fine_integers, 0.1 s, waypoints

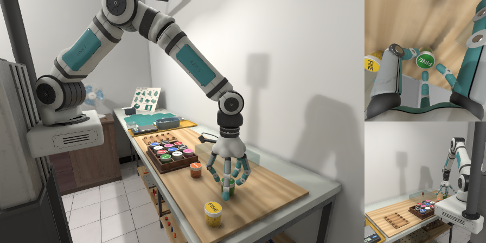R 507 -359 931, 0 0 -100, 88 -47 0, 53, tips 0 -34 146, 113 -37 129, 21 29 146, -20 28 147, -111 -36 131. Base. Camera 138 -745 1264, 45 85 -25, 88 -48 -4
50670,-35944,93116,-26881,-16215,-6,5337,0,-3392,14642,11256,-3651,12894,2101,2867,14622,-2038,2795,14684,-11120,-3621,13073,0,0,0

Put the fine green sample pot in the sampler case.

50778,-35884,91672,-26975,-16095,-24,4270,0,-2839,14640,11127,-3607,13022,1776,2470,14620,-1654,2279,14683,-11338,-3695,12850,-35,4,1
